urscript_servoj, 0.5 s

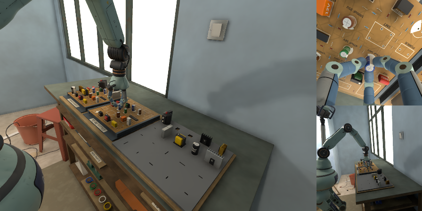R joints -21 38 102 -3 34 -66, 457 191 863, 0 1 -100, 0 100 1, 15, tips 0 -14 146, 14 8 146, -14 7 146. Torso joints 291. Base. Camera 64 -404 1197, 69 59 -42, 68 -73 9
servoj([-0.3742, 0.6622, 1.7770, -0.0557, 0.5881, -1.1481])
rq_move(229)
set_thumb([0.000, -0.014, 0.146])
set_index([0.014, 0.008, 0.146])
set_middle([-0.014, 0.007, 0.146])
set_torso([0.291])
set_base([0.000, 0.000, 0.0000])

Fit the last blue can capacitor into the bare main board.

servoj([-0.3740, 0.6662, 1.7766, -0.0561, 0.5842, -1.1479])
rq_move(197)
set_thumb([0.000, -0.027, 0.146])
set_index([0.023, 0.013, 0.146])
set_middle([-0.024, 0.014, 0.146])
set_base([0.000, 0.000, 0.0001])
